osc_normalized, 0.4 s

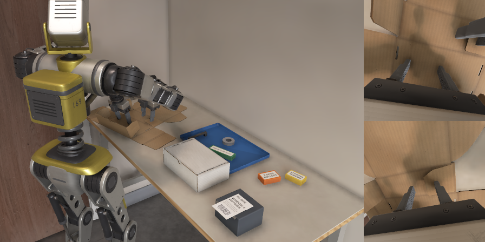R 526 -32 27, 11 16 -98, -31 -93 -19, 50. L 468 76 17, 23 -8 -97, -32 -95 0, 70. Base. Camera -962 -825 865, 82 33 -46, 38 -93 1

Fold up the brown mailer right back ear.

[-0.011, -0.165, 0.209, -0.097, 0.111, 0.009, 0.09, 0.000, 0.000, 0.000, 0.000, 0.000, 0.000, -0.27, 0.000, 0.000, 0.000]
